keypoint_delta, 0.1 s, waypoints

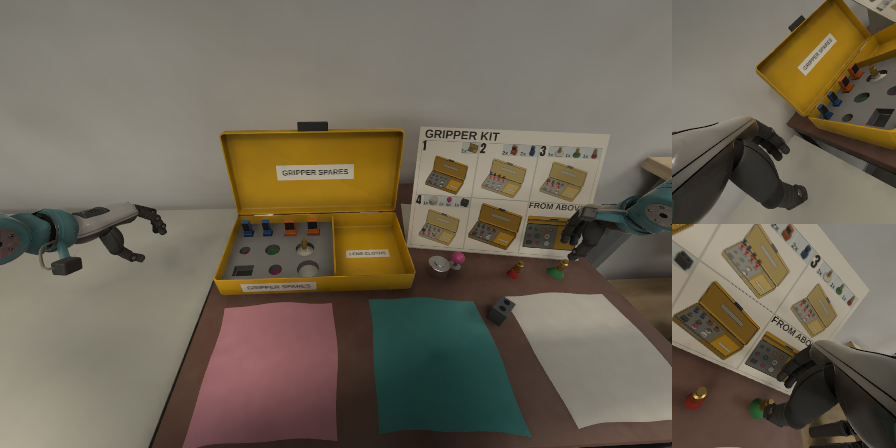R 508 402 385, 0 100 0, 42 0 91, 36, tips 15 21 125, 21 72 126, 4 73 125. L -387 379 374, 7 96 26, -26 27 -93, 50, tips 15 -14 125, 21 -79 126, 4 -80 126. Base. Head -14 41. Camera 496, 0 66 75, 100 0 0

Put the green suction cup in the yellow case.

R510519499503500505500500496t500500500i500500500m500500500 L500500500502498504499501496t500500500i500500500m500500500 B500499500 E499500
